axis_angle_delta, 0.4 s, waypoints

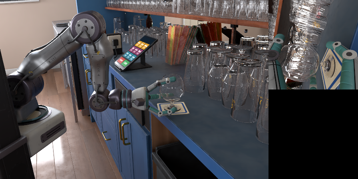R 232 -445 952, 36 -93 0, 23 9 -97, 105, tips 0 -69 123, 32 19 123, -62 36 122. Camera -480 -671 1259, 84 42 -35, 43 -90 -5

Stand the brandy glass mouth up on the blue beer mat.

position: -0.8 4.1 2.9; rotation: 0.95 0.30 0.03 23.7; gripper: 10.5; thumb: 0.0 0.0 0.0; index: 0.0 0.0 0.0; middle: 0.0 0.0 0.0
